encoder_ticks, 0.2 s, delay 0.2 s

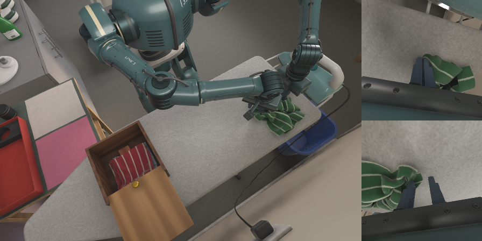R joints 89 -10 -92 55 -78 80 -59, 469 151 152, -12 21 -97, -84 -54 -1, 29. L joints 107 53 -119 100 95 -71 -46, 482 285 133, 7 1 -100, 100 0 7, 2. Torso joints 355. Base. Camera 660 -255 813, -40 19 -90, 52 85 -6
3060,1934,1002,2677,1160,2961,1380,29,3271,2649,694,3182,3129,1235,1527,2,355,0,0,2048

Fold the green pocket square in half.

3049,1905,995,2631,1157,2980,1286,29,3266,2648,692,3179,3128,1240,1524,0,354,0,0,2048
